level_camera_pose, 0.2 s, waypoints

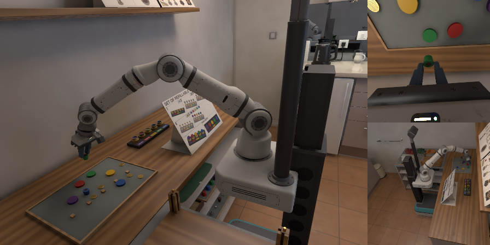R -485 508 890, -38 91 19, -45 0 -89, 24. Base. Camera 625, -3 40 91, 100 8 0
R379627473462591519455500411024 B500500500

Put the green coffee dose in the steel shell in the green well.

R387627485465591524444501417019
